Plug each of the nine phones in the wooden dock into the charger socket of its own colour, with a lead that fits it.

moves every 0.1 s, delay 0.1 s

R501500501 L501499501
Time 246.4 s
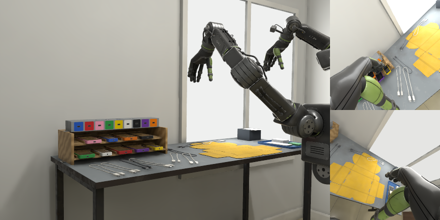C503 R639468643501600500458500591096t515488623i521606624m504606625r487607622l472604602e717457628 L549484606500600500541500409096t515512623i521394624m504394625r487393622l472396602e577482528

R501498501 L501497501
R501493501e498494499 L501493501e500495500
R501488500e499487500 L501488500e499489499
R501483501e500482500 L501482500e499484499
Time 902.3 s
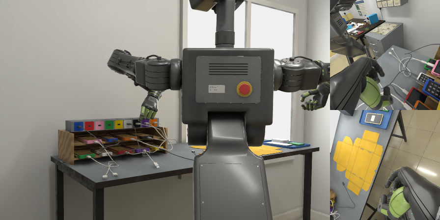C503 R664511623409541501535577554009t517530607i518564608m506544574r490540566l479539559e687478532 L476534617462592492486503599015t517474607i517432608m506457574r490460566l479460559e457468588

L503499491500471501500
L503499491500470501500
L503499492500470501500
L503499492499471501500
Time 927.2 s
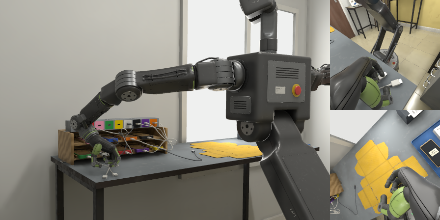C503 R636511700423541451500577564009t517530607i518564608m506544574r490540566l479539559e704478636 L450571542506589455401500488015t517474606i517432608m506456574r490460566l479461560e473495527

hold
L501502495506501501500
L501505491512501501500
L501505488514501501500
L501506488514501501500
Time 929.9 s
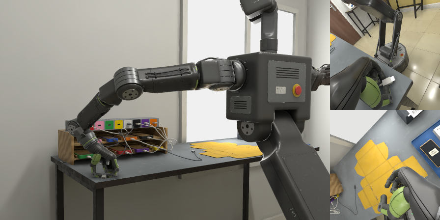C503 R636511700423541451500577564009t517530607i518564608m506544574r490540566l479539559e704478636 L451580537501599483400500491008t517472606i518442607m506456574r490460566l479461560e475493512

Lt500497500i500502499m500500499l500500499
Lt501492498i501505497m500500497r500500497l500500498
L499501498t501489496i502508495l501500497
L500498499i502509495m500500497r500500497
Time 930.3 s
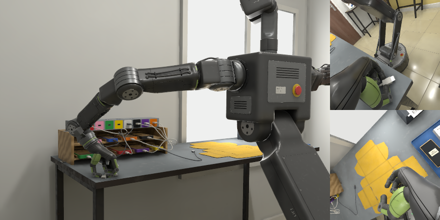C503 R636511700423541451500577564009t517530607i518564608m506544574r490540566l479539559e704478636 L450579537501599483400500491005t518469606i519442608m506456572r490460564l479461558e475493512

L501494498t500491496i502512494m500500497r500500497l501499497
L501490498t500493496i501511494m500500497r500500497
L501487499t499497498i499508496m500500497r500500497l500500498
L500484499t499498498i498507496m500500497r500500497l500500498
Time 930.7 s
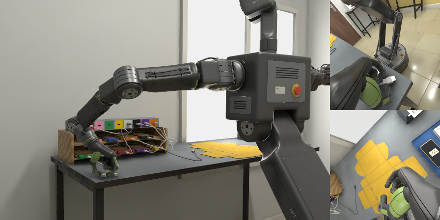C503 R636511700423541451500577564009t517530607i518564608m506544574r490540566l479539559e704478636 L450576537501599483400500491004t518468607i520442609m506456568r490460560l479460555e475492510

L500483500m500500497l500500498
L500489500m500500497r500499497l500499498
Lm500500497l500499498
hold
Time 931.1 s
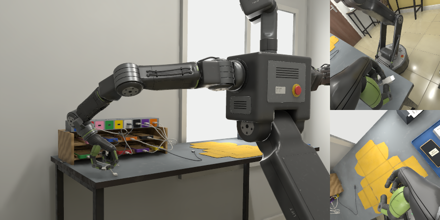C503 R636511700423541451500577564009t517530607i518564608m506544574r490540566l479539559e704478636 L450572537501599483400500491005t518468607i518442609m506456565r490459558l479460552e475490508

hold
Lm500499499r499499499l500499499
hold
hold
L502499500
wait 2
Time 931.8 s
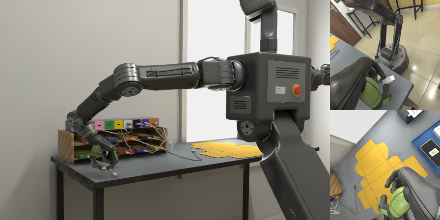C503 R636511700423541451500577564009t517530607i518564608m506544574r490540566l479539559e704478636 L450572537501598483400500491005t518468607i518442609m506455563r490458556l478459551e475490508

hold
hold
hold
hold
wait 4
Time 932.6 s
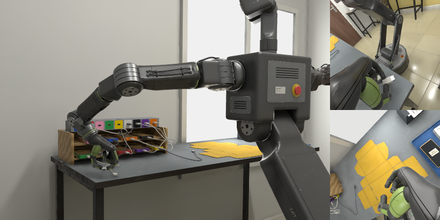C503 R636511700423541451500577564009t517530607i518564608m506544574r490540566l479539559e704478636 L450572537501599483400500491005t518468607i518442609m506455563r490458556l478459551e475490508

hold
hold
hold
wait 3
L500490503501506500500t499497497i502509495m500500501r500499500
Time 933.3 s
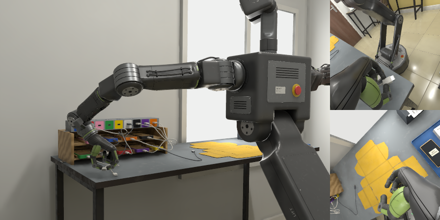C503 R636511700423541451500577564009t517530607i518564608m506544574r490540566l479539559e704478636 L450572537501599483400500491005t518468607i518442609m506455563r490458556l478459551e475490508

L499479507503511501500t500492496i503512493r500499501l500500501
L499471510504514502500t500490494i503514491r500499500
L500467513504518502500t500489494i501516491
L499462517505523502500t500488494l501500499
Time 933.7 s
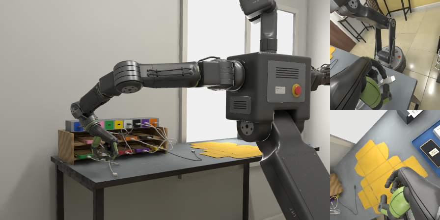C503 R636511700423541451500577564009t517530607i518564608m506544574r490540566l479539559e704478636 L450562541497599488400498509005t517468607i519442609m506455563r490457556l478459552e475488506

Re500500499 L498458520505526502500t501487492i504517489m500500499e498488506
L498458522505528502500i503517489e498487509
L498460523505529502500t502484490i504519486
L498463524505529502500t502481488i505521484
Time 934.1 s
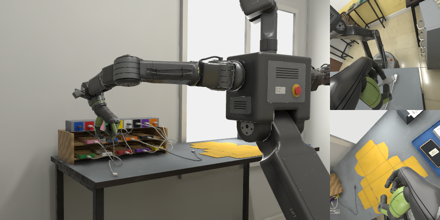C503 R636511700423541451500577564009t517530607i518564608m506544574r490540566l479539559e704477636 L449545551490600499412492548005t518468607i518442609m506455563r490457556l478459551e475484508

L498465524504529502500t502479486i506523482e498483516
L498469525504530502500t502476484i506525480e499479516
L498473525503530503500t502474482i507527477e499480518
L499477526503529503500e500483516
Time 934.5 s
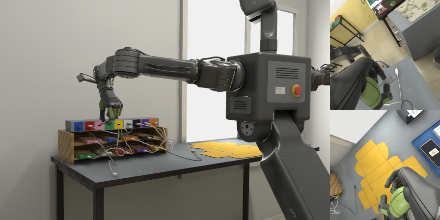C503 R636511700423541451500577564009t517530607i518564608m506544574r490540566l479539559e704478636 L447530562489599511443485581005t519468607i518442609m506455563r490457556l478459551e474477514

L499480527502529503500e500487517
L500482527501530503500e500489518
L500484527501530503500t501478485i506525481r500499499l500499500e501489515
L501488527500529504500t500482488i505521484m500499498r500499498l500499499
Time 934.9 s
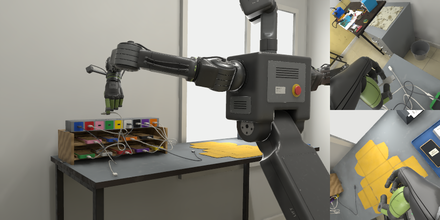C503 R636511700423541451500577564009t517530607i518564608m506544574r490540566l479539559e704477636 L447521577491598519491480598004t519468608i518442609m506455563r490457556l478458551e474469523

L502494527499529505500t499487491i504518488
L503499528499530505500t499489492i504516489m500500499
L504503527498530505500m500500501r499500500
L505510527497529506500
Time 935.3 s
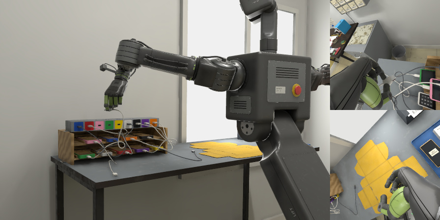C503 R636511700423541451500577564009t517530607i518564608m506544574r490540566l479539559e704477636 L448520588492598520531483593005t519468607i518442609m506454561r490456554l478458550e475467528

L505517528496528507500
L506523527496528508500
L507527527496528509500t499486491i504519487m500501501r500500501l500501501e501504516
L503528527496523507500t500483489i505521485e502504521
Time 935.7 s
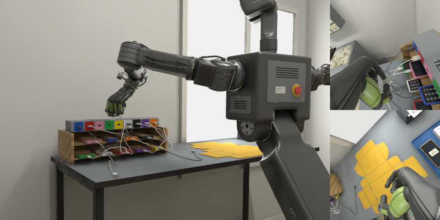C503 R636511700423541451500577564009t517530607i518564608m506544574r490540566l479539559e704477636 L451531602489598518573496568005t518468607i518442609m506454562r489457555l478458550e475468537

L497525527497516505500t500480487i505523483e503506526
L491519525498509503500t501478485i506525480
L488512520t501476483i506526478
L488507515t502475482i506527476
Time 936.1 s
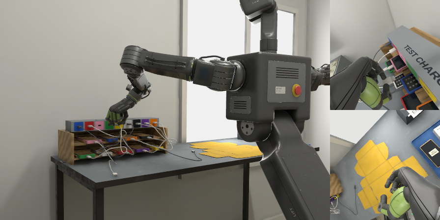C503 R636511700423541451500577564009t517530607i518564608m506544574r490540566l479539559e704477636 L448539612486598515583503555004t518468607i518442609m506455563r489457556l477459551e476470545

L491505511t502476483i506526478
L495502506t501481487i505523482m500499499r500500499l501499499
L498500501t500485490i504520486m500499498r500499498l500499499
Lt500489493i503517489
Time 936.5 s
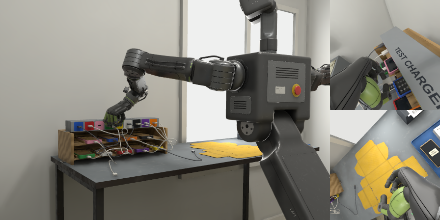C503 R636511700423541451500577564009t517530607i518564608m506544574r490540566l479539559e704477636 L445541617486598516583502556005t517467607i518442610m506454562r489456555l478458550e477472551

Lr500499500
Lm500500501r500500501l501500501
hold
hold
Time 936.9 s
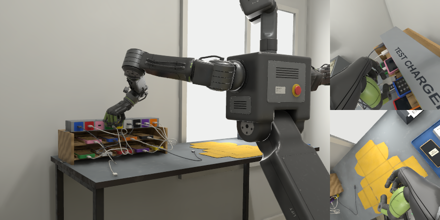C503 R636511700423541451500577564009t517530607i518564608m506544574r490540566l479539559e704477636 L445541617486598516583502556005t517468607i519442610m506454561r490456555l477458550e477472551

L499499498
hold
hold
hold
L498496503499495499500t500491495i502514491r500501500
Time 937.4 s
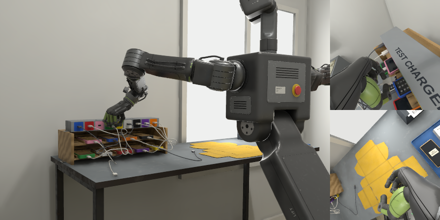C503 R636511700423541451500577564009t517530607i518564608m506544574r490540566l479539559e704477636 L445541617486598516583502556005t517468607i519442610m506454562r490456556l478458550e477472551

L496494507498491498500t500493495i502513492
L497495507498494499500t500494496i501512493
L497498505499498500500t500495497i500511493m500501501
L497499502t500496497i500510494
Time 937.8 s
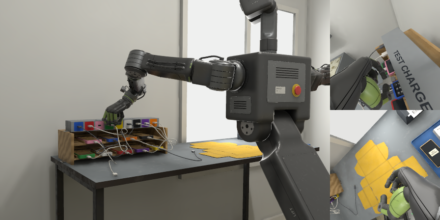C503 R636511700423541451500577564009t517530607i518564608m506544574r490540566l479539559e704477636 L443540620487598512578503562005t517468607i519442610m506454562r490457556l478458550e479472556

L498499500
hold
Lt500496497
hold
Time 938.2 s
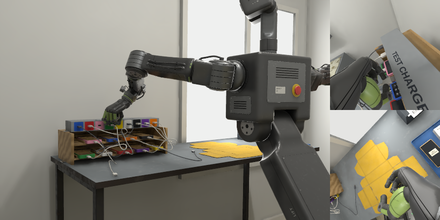C503 R636511700423541451500577564009t517530607i518564608m506544574r490540566l479539559e704477636 L443540620487598512578503563005t517468607i518442610m506455563r490457556l478458550e480473557

hold
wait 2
L500499500499501499500
L500499501497502498500
L500500501
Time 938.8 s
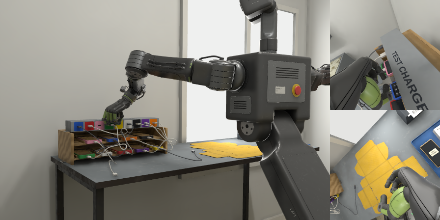C503 R636511700423541451500577564009t517530607i518564608m506544574r490540566l479539559e704477636 L443540621488599511579503562005t517468607i518442610m506455563r490457556l478458550e480473558

L499500501
L498499500
L498499500t500497497
L498499501
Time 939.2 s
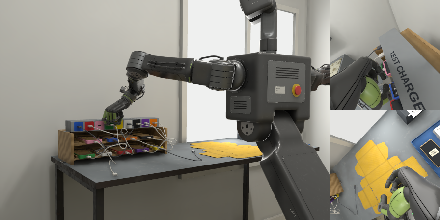C503 R636511700423541451500577564009t517530607i518564608m506544574r490540566l479539559e704477636 L443540621489599510579503561005t517468607i518442610m506455563r490457556l478458550e480473559

L499499501499500501500
L499499501500500500500t501496497i502511493
L498499502t501494497i503512493
Lt501493496i503513492
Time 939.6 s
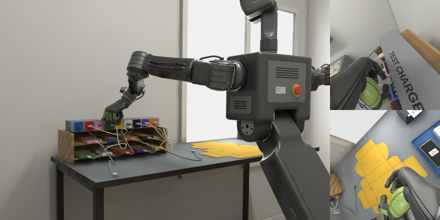C503 R636511700423541451500577564009t517530607i518564608m506544574r490540566l479539559e704477636 L442540622488599509579504561005t517468607i518442610m506455563r490457556l478458550e481473560

Lt501492495i502514491
Lt502491495i499514491
hold
Lt503491495
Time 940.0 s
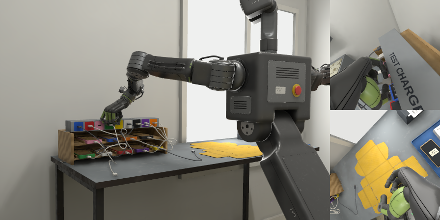C503 R636511700423541451500577564009t517530607i518564608m506544574r490540566l479539559e704477636 L442540622489599510579503561004t515467607i522442609m506455563r490457556l478458550e481473560

hold
hold
hold
hold
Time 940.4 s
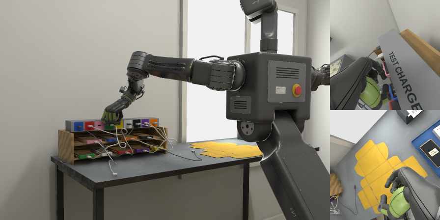C503 R636511700423541451500577564009t517530607i518564608m506544574r490540566l479539559e704477636 L442540622489599509579503561004t516468607i519442609m506455563r490457556l478458550e481473560

L499499500501500500500
L500500499504500502500t504484490i504520485m500500501r500500501l501501501
L500501499506500505500t505475483i506527477
L499500500504499504500
